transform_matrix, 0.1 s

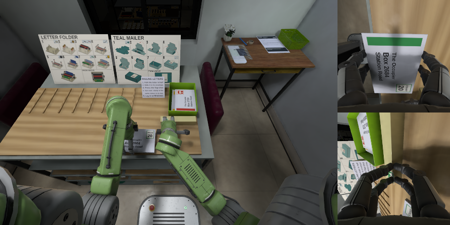R 488 1 68, 74 0 -67, -67 -1 -74, 0, tips 18 -6 146, 18 6 146, -18 7 146, -18 -6 147. L 397 185 65, 0 6 -100, 100 -1 0, 115, tips 18 66 147, 18 -65 147, -18 -64 147, -18 66 146. Base. Head 0 55. Camera 104 1 714, 57 0 -82, 0 -100 0
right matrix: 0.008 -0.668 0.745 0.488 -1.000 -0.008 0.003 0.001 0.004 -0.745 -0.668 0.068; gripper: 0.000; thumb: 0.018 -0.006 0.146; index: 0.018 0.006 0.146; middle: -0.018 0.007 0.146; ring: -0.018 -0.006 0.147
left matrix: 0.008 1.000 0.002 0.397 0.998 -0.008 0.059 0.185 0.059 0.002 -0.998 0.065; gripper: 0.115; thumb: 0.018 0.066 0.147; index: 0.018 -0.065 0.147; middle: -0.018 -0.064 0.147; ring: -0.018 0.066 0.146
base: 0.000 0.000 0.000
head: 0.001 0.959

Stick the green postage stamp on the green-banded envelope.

right matrix: 0.008 -0.681 0.732 0.488 -1.000 -0.008 0.003 0.001 0.004 -0.732 -0.681 0.069; thumb: 0.018 -0.003 0.144; index: 0.018 0.002 0.144; middle: -0.018 0.003 0.144; ring: -0.018 -0.002 0.144
left matrix: 0.008 1.000 0.003 0.397 0.998 -0.008 0.058 0.185 0.058 0.003 -0.998 0.066; gripper: 0.100; thumb: 0.018 0.053 0.149; index: 0.018 -0.041 0.150; middle: -0.018 -0.040 0.150; ring: -0.018 0.040 0.149
